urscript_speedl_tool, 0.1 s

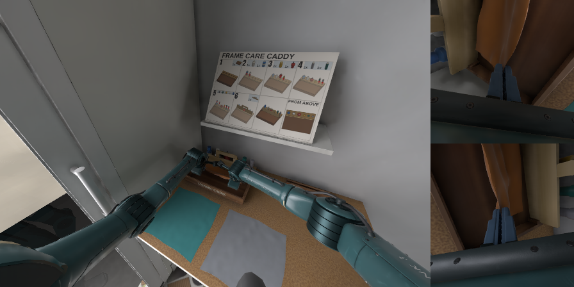R 104 559 515, 8 84 53, 38 -52 76, 2. L -68 557 602, 8 84 54, -39 53 -76, 2. Base. Head 12 33. Camera 628, 0 54 84, 100 0 0

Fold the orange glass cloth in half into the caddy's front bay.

speedl(in_tool([-0.002, -0.057, 0.024, 0.24, 0.01, 0.05]), a=5) # right
rq_move(255) # right
speedl(in_tool([0.004, 0.056, 0.027, -0.27, 0.03, 0.04]), a=5) # left
rq_move(253) # left
set_base([0.000, 0.000, 0.00])
set_head([0.00, 0.00])
